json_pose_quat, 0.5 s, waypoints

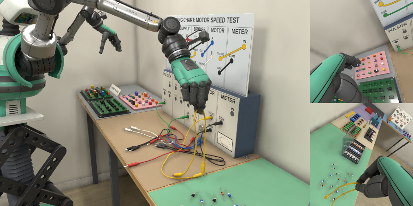R 220 -787 282, 10 -3 -99, -33 -94 -1, 0, tips 14 41 125, 17 50 125, 6 45 63, -10 43 56, -22 42 51. L 489 -39 353, 0 0 -100, -100 0 0, 96, tips 15 12 123, 21 -106 124, 4 -106 125, -13 -107 122, -28 -104 102. Base. Camera -320 -1164 510, 67 67 -31, 70 -71 -1
{"right": {"position": [0.220, -0.787, 0.282], "rotation": [0.005, 0.984, -0.170, 0.052], "gripper": 0.000, "thumb": [0.014, 0.041, 0.125], "index": [0.017, 0.050, 0.125], "middle": [0.006, 0.045, 0.063], "ring": [-0.010, 0.043, 0.056], "little": [-0.022, 0.042, 0.051]}, "left": {"position": [0.489, -0.039, 0.353], "rotation": [0.000, 0.707, -0.707, 0.002], "gripper": 0.096, "thumb": [0.015, 0.012, 0.123], "index": [0.021, -0.106, 0.124], "middle": [0.004, -0.106, 0.125], "ring": [-0.013, -0.107, 0.122], "little": [-0.028, -0.104, 0.102]}, "base": [0.000, 0.000, 0.000]}

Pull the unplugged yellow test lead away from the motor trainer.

{"right": {"thumb": [0.017, 0.060, 0.118], "index": [0.020, 0.033, 0.118], "middle": [0.006, 0.044, 0.063]}}
